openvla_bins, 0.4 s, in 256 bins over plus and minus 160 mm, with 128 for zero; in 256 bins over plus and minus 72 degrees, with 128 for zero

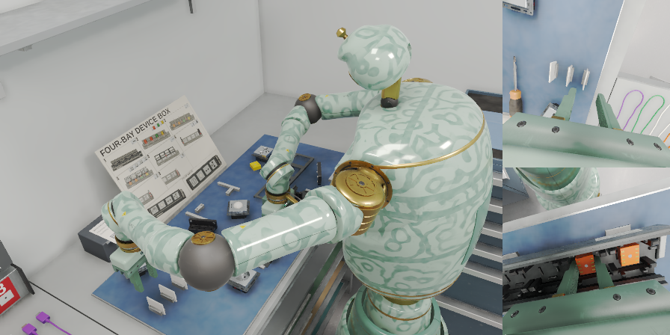R 83 183 1274, 7 82 57, -53 51 -68, 29. L -250 266 1024, 8 82 57, -52 52 -68, 38. Base. Camera 904, -8 -82 -56

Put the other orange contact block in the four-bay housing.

129 136 133 128 128 128 0 128 128 128 128 128 128 87 128 128 128
